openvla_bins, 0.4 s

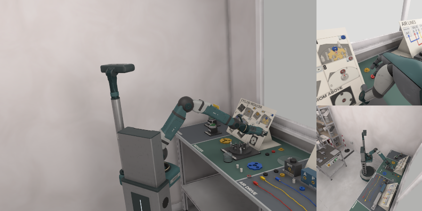R 678 197 1888, 45 44 78, 85 4 -52, 36, tips 15 12 111, 15 82 112, 6 43 74. Base. Camera 906, -11 -96 -28

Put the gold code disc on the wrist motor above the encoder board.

185 162 105 141 146 129 95 128 128 128 128 128 128 128 128 128 128 128 128
